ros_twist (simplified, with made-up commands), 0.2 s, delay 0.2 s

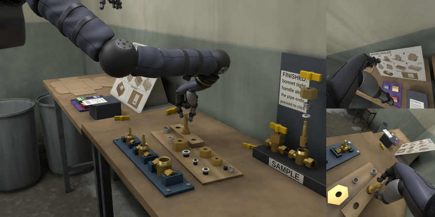R 352 -539 85, 2 6 -100, 34 94 6, 13, tips 15 27 125, 15 67 125, 7 43 74, -10 40 66, -21 39 59. L 580 -94 427, 0 0 -100, -100 0 0, 96, tips 15 12 123, 21 -106 124, 4 -106 125, -13 -107 122, -28 -104 102. Base. Camera -624 -1000 448, 83 47 -30, 48 -88 -3

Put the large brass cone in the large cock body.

right_twist: {linear: {x: 0.000, y: 0.001, z: -0.003}, angular: {x: 0.00, y: 0.00, z: 0.00}}
right_gripper: {position: 0.013}
right_thumb: {thumb_x: 0.000, thumb_y: 0.000, thumb_z: 0.000}
right_index: {index_x: 0.000, index_y: 0.000, index_z: 0.000}
right_middle: {middle_x: 0.000, middle_y: 0.000, middle_z: 0.000}
right_ring: {ring_x: 0.000, ring_y: 0.000, ring_z: 0.000}
right_little: {little_x: 0.000, little_y: 0.000, little_z: 0.000}
left_twist: {linear: {x: 0.000, y: 0.000, z: 0.000}, angular: {x: 0.00, y: 0.00, z: 0.00}}
left_gripper: {position: 0.096}
left_thumb: {thumb_x: 0.000, thumb_y: 0.000, thumb_z: 0.000}
left_index: {index_x: 0.000, index_y: 0.000, index_z: 0.000}
left_middle: {middle_x: 0.000, middle_y: 0.000, middle_z: 0.000}
left_ring: {ring_x: 0.000, ring_y: 0.000, ring_z: 0.000}
left_little: {little_x: 0.000, little_y: 0.000, little_z: 0.000}
cmd_vel: {linear: {x: 0.000, y: 0.000}, angular: {z: 0.00}}
